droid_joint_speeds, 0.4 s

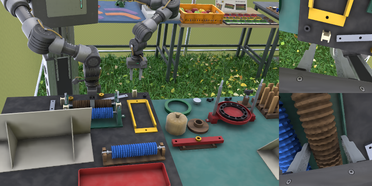R joints 74 -5 -110 75 -68 -11 98, 462 12 64, 0 0 -100, -95 31 0, 64. L joints 84 45 -114 120 -67 -18 -36, 399 298 132, 0 0 -100, -31 -95 0, 40. Torso joints 871. Base. Camera 1657 -413 957, -72 43 -54, 47 88 7

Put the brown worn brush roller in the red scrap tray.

[0.00, 0.00, 0.00, 0.01, 0.00, 0.00, 0.00, 0.60, 0.00, 0.00, 0.00, 0.00, 0.00, 0.00, 0.00, 0.64, 0.000, 0.000, 0.000, 0.000]
